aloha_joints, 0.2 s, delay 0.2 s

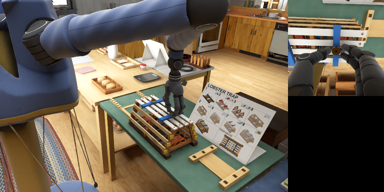R joints 114 43 -128 124 -65 3 -113, 630 -263 981, 0 -2 -100, 15 -99 2, 29, tips 0 -27 176, 15 25 178, -15 25 178. Torso joints 774. Camera 96 -1127 1575, 35 82 -45, 92 -39 1
[1.996, 0.751, -2.233, 2.164, -1.134, 0.044, -1.971, 0.19, 0.000, -0.027, 0.176, 0.015, 0.025, 0.178, -0.015, 0.025, 0.178, 0.774]

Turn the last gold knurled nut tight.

[2.032, 0.748, -2.282, 2.183, -1.083, 0.027, -2.721, 0.12, 0.000, -0.022, 0.176, 0.015, 0.019, 0.178, -0.015, 0.020, 0.178, 0.773]
